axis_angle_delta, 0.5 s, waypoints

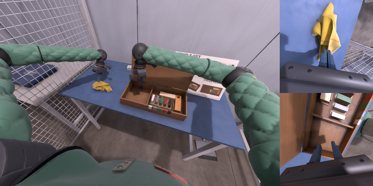R 619 113 158, -1 -1 -100, -92 -40 1, 32. L 680 491 59, -48 14 -87, -83 25 50, 2. Base. Head 12 48. Camera 143 20 588, 65 13 -75, 20 -98 0

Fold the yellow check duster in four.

right position: 1.3 12.3 -0.6; rotation: 0.05 -0.01 1.00 7.6
left position: -4.1 2.0 5.5; rotation: -0.23 -0.93 0.28 20.7; gripper: 0.0
base: 0.0 0.0 -0.1
